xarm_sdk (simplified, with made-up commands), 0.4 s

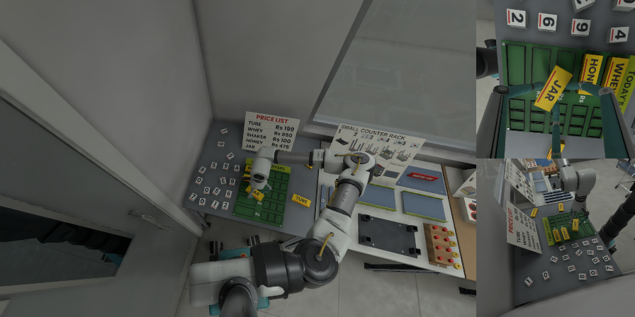R 387 -150 62, 0 0 -100, 72 -70 0, 50, tips 0 -33 199, 26 17 199, -26 17 199. Base. Camera 43 -16 1154, 45 -5 -89, -12 -99 0
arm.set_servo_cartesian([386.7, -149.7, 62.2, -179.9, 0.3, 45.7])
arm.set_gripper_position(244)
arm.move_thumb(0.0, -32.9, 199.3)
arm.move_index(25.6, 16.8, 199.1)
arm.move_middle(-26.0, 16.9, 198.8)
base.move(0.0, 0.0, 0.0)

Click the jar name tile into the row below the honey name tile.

arm.set_servo_cartesian([424.1, -121.6, 50.8, -180.1, 0.2, 68.3])
arm.set_gripper_position(236)
arm.move_thumb(0.0, -29.3, 198.9)
arm.move_index(26.7, 15.7, 199.1)
arm.move_middle(-26.6, 15.4, 198.8)
base.move(0.1, 0.2, 0.0)
